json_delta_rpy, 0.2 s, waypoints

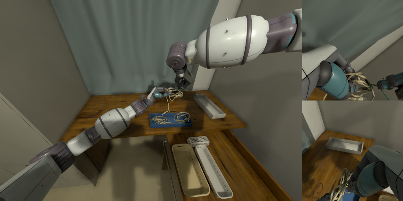R 755 -172 444, 41 24 -88, 9 -97 -22, 0, tips 21 51 154, 25 64 155, 9 56 79. L 792 -129 379, 5 -100 1, -99 -5 -16, 0, tips 23 -50 151, 30 -68 153, 6 -69 152. Base. Head 0 36. Camera 172 0 753, 81 0 -58, 0 -100 0

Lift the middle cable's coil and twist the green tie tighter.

{"right": {"position": {"x": -0.4, "y": 0.3, "z": -0.1}, "rotation": {"roll": 0.1, "pitch": 0.0, "yaw": -0.1}, "thumb": {"thumb_x": 4.7, "thumb_y": 31.0, "thumb_z": -14.0}, "index": {"index_x": 6.4, "index_y": -30.7, "index_z": -14.9}, "middle": {"middle_x": 0.0, "middle_y": 0.0, "middle_z": -0.1}}, "left": {"position": {"x": -0.1, "y": 0.0, "z": 0.1}, "thumb": {"thumb_x": 1.5, "thumb_y": -21.0, "thumb_z": -9.3}, "index": {"index_x": -0.9, "index_y": 14.1, "index_z": -6.1}, "middle": {"middle_x": 0.0, "middle_y": 6.0, "middle_z": -2.0}}, "base": {"forward": 0.0, "left": 0.1, "turn_left": 0.0}}
